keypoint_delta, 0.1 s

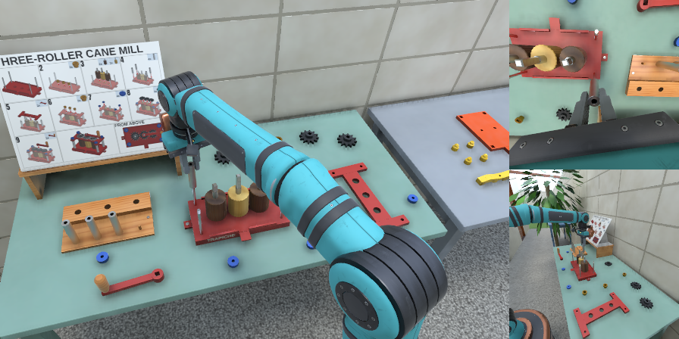R -141 688 670, 0 100 0, -86 0 -50, 19. Camera 869, 3 72 69, 100 -4 0

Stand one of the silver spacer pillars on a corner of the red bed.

R500540500484501490516501509
